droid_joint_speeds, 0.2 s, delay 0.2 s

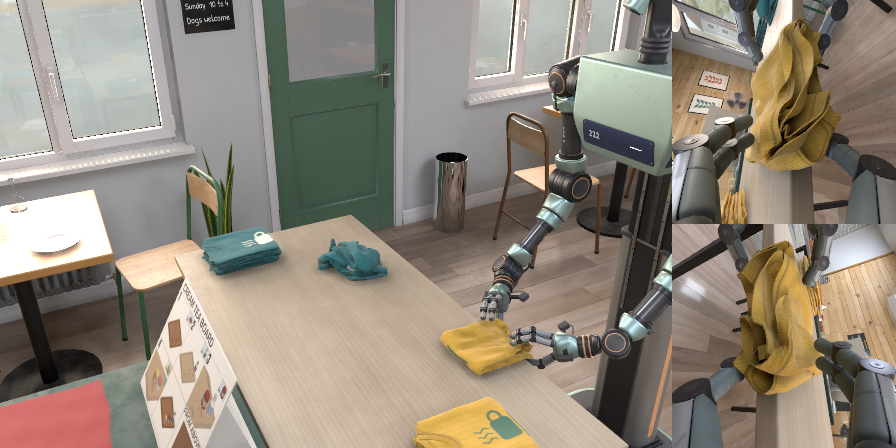R joints -11 -3 58 112 -44 -124, 418 -61 9, 71 65 -26, 34 0 94, 67, tips 0 -43 146, 12 41 146, -12 43 147. L joints -11 -3 58 113 -43 -125, 417 58 9, 73 -64 -26, -34 0 -94, 69, tips 0 44 146, 12 -42 147, -12 -41 147. Torso joints 858. Base. Camera 1360 1100 1035, -35 -83 -43, -92 40 -4

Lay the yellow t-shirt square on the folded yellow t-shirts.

[-0.04, 0.00, 0.06, -0.02, 0.01, 0.02, 0.57, 0.000, 0.017, 0.000, 0.000, -0.014, 0.000, 0.000, -0.014, 0.000, -0.03, 0.00, 0.03, -0.01, 0.00, 0.01, 0.57, 0.000, -0.020, 0.000, 0.000, 0.013, 0.000, 0.000, 0.014, 0.000, 0.000, 0.000, 0.000, 0.00]
